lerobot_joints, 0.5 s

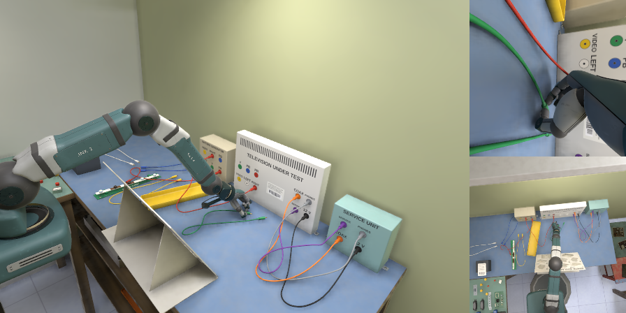R joints 10 63 84 -18 -54, 754 -139 1, 32 -55 -78, 86 50 0, 4, tips 17 29 106, 19 52 107, 7 44 74. Torso joints 623. Base. Camera 13 -795 720, 63 64 -43, 73 -68 5
{"j1.pos": 9.9, "j2.pos": 62.9, "j3.pos": 83.7, "j4.pos": -18.1, "j5.pos": -53.7, "grip.pos": 4, "thumb_x.pos": 17.4, "thumb_y.pos": 28.9, "thumb_z.pos": 106.3, "index_x.pos": 19.4, "index_y.pos": 51.8, "index_z.pos": 107.3, "middle_x.pos": 6.5, "middle_y.pos": 43.8, "middle_z.pos": 74.2, "t1.pos": 622.8, "forward.pos": 0.0, "left.pos": 0.0, "turn_left.pos": 0.0}

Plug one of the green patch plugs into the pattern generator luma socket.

{"j1.pos": 9.9, "j2.pos": 56.2, "j3.pos": 89.0, "j4.pos": -15.3, "j5.pos": -56.1, "grip.pos": 0, "thumb_x.pos": 18.4, "thumb_y.pos": 40.3, "thumb_z.pos": 102.3, "index_x.pos": 21.0, "index_y.pos": 42.6, "index_z.pos": 102.2, "middle_x.pos": 6.6, "middle_y.pos": 43.9, "middle_z.pos": 69.1, "t1.pos": 622.7, "forward.pos": 0.0, "left.pos": 0.0, "turn_left.pos": 0.0}
